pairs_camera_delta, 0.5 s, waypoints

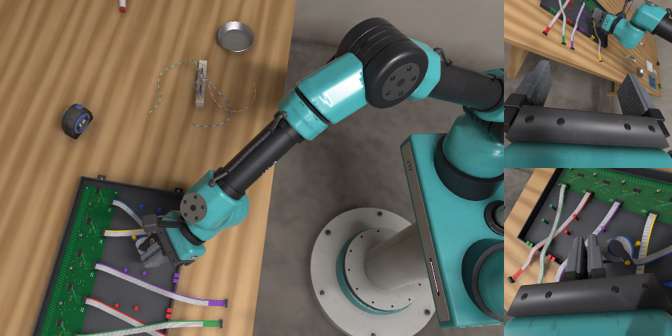R -197 180 898, -76 58 29, -47 -80 38, 5. L 178 330 688, -84 -25 48, 20 -97 -14, 94. Camera 1010, 10 -38 -92

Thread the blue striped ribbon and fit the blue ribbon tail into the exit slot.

R: position x=+4 y=-5 z=-2 rotation rx=+1.6 ry=-3.2 rz=-8.4 grip=-1
